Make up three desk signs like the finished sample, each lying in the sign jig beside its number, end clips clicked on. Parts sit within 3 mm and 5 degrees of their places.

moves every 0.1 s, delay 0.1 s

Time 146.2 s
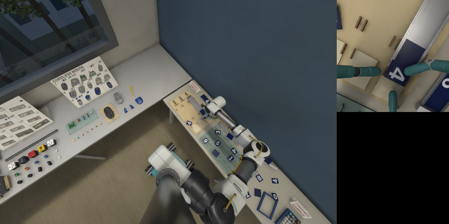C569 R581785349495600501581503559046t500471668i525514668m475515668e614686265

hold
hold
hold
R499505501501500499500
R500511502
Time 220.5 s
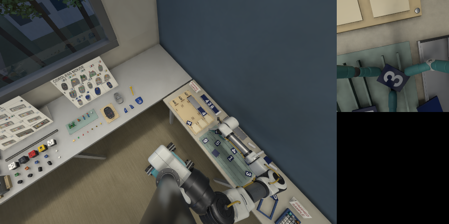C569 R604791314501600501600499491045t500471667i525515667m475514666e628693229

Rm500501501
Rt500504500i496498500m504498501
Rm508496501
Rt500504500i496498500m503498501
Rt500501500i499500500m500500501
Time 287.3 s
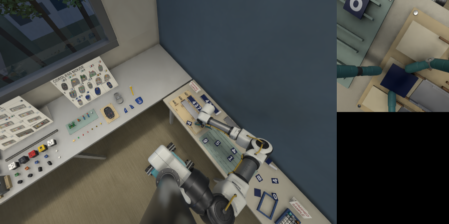C569 R575788331515599491440516579048t500472672i528514673m472514673e614681268

R498501498
R498501498498501503500
R499502499495501507500
R499502500495501507500
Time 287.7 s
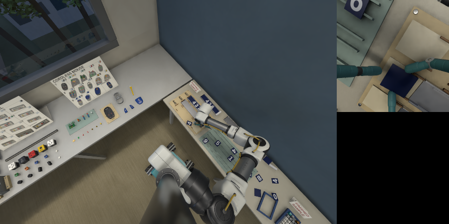C569 R576789330518598489441519579048t500472672i527514673m472514673e613681270

R499501500
R499499500t500498503i498501503m503501502
R499497499t500495508i501503507m500503507
R499496499t500493510i503504510m497504510
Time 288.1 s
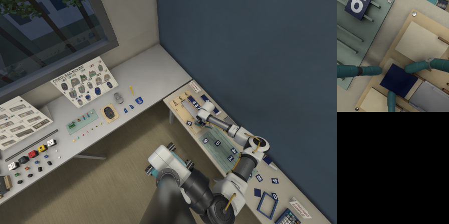C569 R575789330511598485441519578049t500470674i528514674m472514674e613681269

R499496499t500495507i504504509m496505509
R499496499i504505507m496505507e501495501
R499495500501501501500i505505506m496506506
R499496502508501506500m495506504
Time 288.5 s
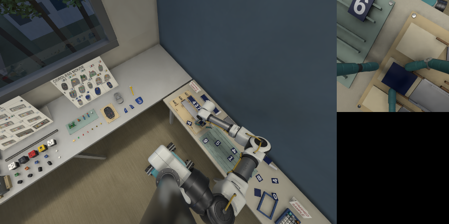C569 R576787330511598486441518578055t500464683i529516682m471515682e613680270

R499497504516500512500i505504503
R499497505523500517500i500500499
R499495506525500518500i498499497m501498498
R496496509519500514500
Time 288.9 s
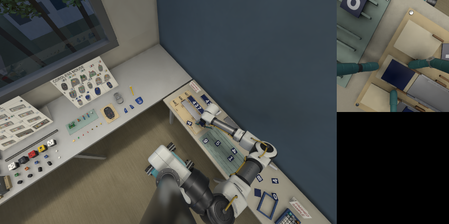C569 R575786332501600499440502580064t500464683i534520686m466521686e620681260

R492498513i499499499m502498498
R489499516
R488500517
R490499512
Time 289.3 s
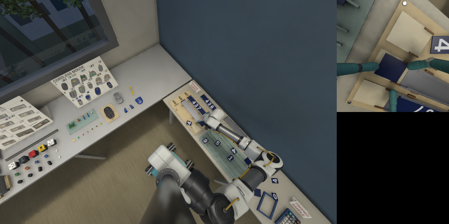C569 R572786337489598515441481579060t500464683i531518683m469518684e623684252

hold
hold
hold
hold
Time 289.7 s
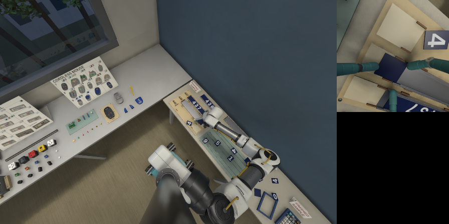C569 R570786340489598515441481579060t500464683i531518684m469518683e622685254

R494499506e498498505
R488499511501500500500e494499511
R484499517
R482499519
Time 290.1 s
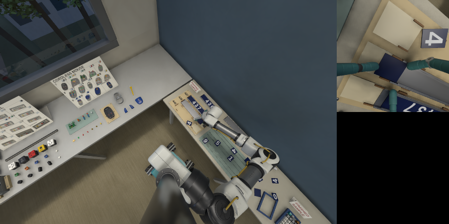C569 R568785342489598516441481578060t500464683i531518684m469518683e620684257

R483499520
R483499520
R488499515
R492499508500500500500
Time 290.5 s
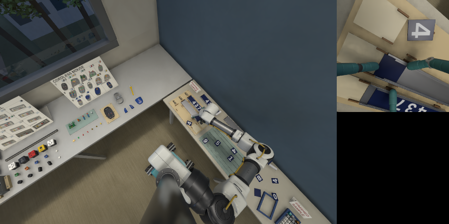C569 R563785348488598516441481578060t500464683i531518684m469518683e617685261

hold
hold
hold
R500497499
R500495499
